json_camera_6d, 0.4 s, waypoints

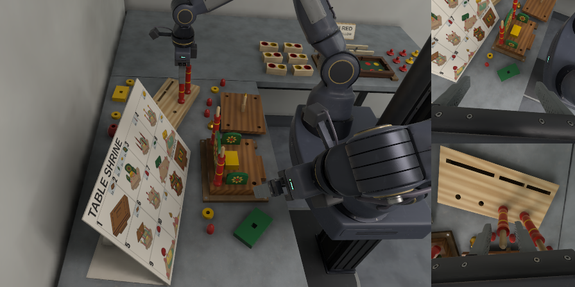R -112 -226 1106, -9 69 72, -6 -72 69, 38. L 131 71 593, -28 23 93, 92 -21 32, 110. Base. Camera 1587, 10 -69 -72
{"right": {"position": [-0.112, -0.226, 1.106], "rotation": [-0.994, -0.018, -0.111, -0.064, -0.724, 0.687], "gripper": 0.038}, "left": {"position": [0.131, 0.071, 0.593], "rotation": [-0.265, -0.952, 0.151, 0.924, -0.205, 0.324], "gripper": 0.110}, "base": [0.000, 0.000, 0.000]}

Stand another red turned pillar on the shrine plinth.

{"right": {"position": [-0.112, -0.226, 1.106], "rotation": [-0.992, -0.012, -0.122, -0.075, -0.727, 0.683], "gripper": 0.000}, "left": {"position": [0.131, 0.071, 0.593], "rotation": [-0.265, -0.952, 0.151, 0.924, -0.205, 0.324], "gripper": 0.110}, "base": [-0.001, 0.000, 0.000]}
